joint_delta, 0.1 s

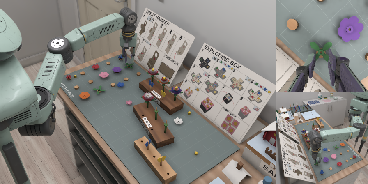R joints -57 100 85 60 83 99 127, 807 281 51, 0 -1 -100, -74 67 0, 25. Torso joints 612. Base. Camera 78 -826 955, 44 62 -65, 82 -57 1

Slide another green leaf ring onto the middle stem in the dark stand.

R497499500511500497492500 B500500500
